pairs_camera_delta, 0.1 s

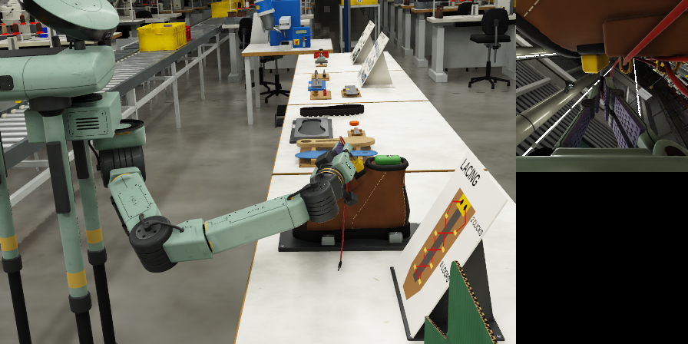R 207 -52 1570, 32 -46 83, -74 43 52, 5. Base. Camera 647, -5 -96 -29

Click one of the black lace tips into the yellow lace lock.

position x=+2 y=+4 z=+1 rotation rx=+0.0 ry=+0.1 rz=+0.0 grip=-5 | base forward=+0 left=+0 turn_left=+0.0
